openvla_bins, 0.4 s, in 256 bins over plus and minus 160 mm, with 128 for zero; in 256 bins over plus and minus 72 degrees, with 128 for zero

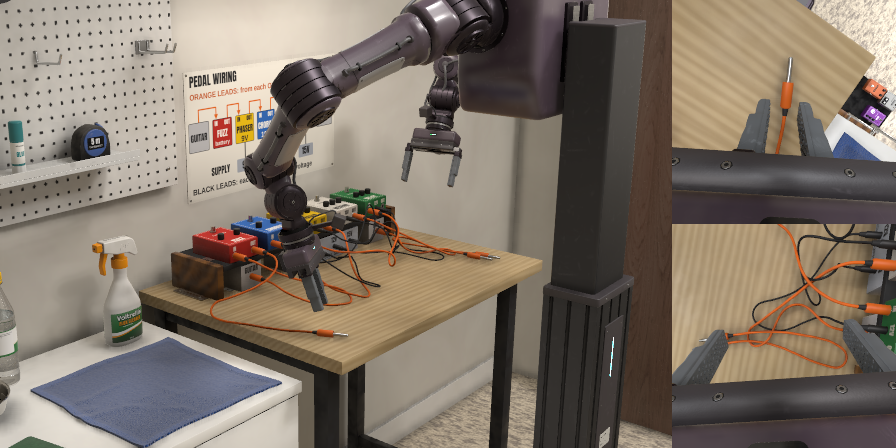R 224 -110 2346, -22 96 -15, -89 -13 44, 110. L -32 150 1857, 30 93 21, -21 28 -94, 26. Base. Camera 741, 1 -96 -28

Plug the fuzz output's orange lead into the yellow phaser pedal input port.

128 128 128 128 128 128 255 129 132 129 128 128 128 60 128 128 128
